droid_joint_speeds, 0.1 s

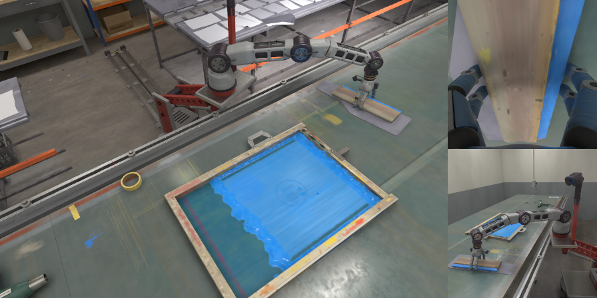R joints -33 76 29 -4 70 -49, 978 426 22, 11 -1 -99, 12 99 0, 112, tips 18 -64 147, 18 65 147, -18 65 147, -18 -63 147. Torso joints 411. Base. Camera 1249 -1040 1097, -46 48 -74, 76 64 -6

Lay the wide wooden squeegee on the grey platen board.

[0.00, -0.17, 0.12, 0.00, 0.06, -0.01, 0.04, 0.000, -0.054, -0.007, 0.000, 0.047, -0.005, 0.000, 0.043, -0.002, 0.000, -0.052, -0.005, 0.000, 0.000, 0.000, 0.00]
